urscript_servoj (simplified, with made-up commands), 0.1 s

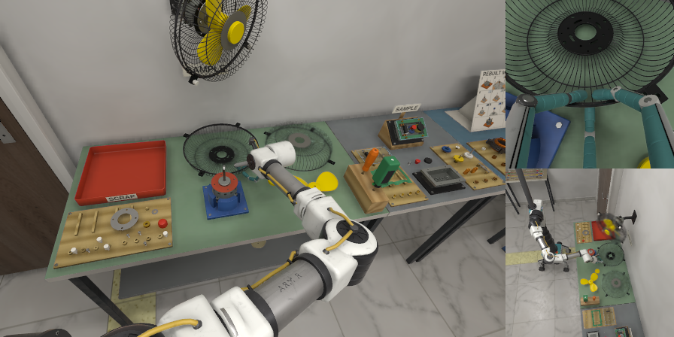R joints 65 62 -77 87 85 -40 109, 734 -383 834, 54 33 -78, 12 -94 -31, 10, tips 0 -10 200, 10 5 200, -11 6 199. Torso joints 349. Base. Camera 9 -314 1601, 69 -10 -72, -9 -99 6
servoj([1.1403, 1.0815, -1.3413, 1.5106, 1.4786, -0.6978, 1.9014])
rq_move(241)
set_thumb([0.000, -0.010, 0.200])
set_index([0.010, 0.005, 0.200])
set_middle([-0.011, 0.006, 0.199])
set_torso([0.349])
set_base([0.000, 0.000, 0.0000])

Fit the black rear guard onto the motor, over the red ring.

rq_move(255)
set_thumb([0.000, -0.004, 0.200])
set_index([0.005, 0.002, 0.200])
set_middle([-0.007, 0.003, 0.199])
set_base([0.000, 0.000, 0.0001])
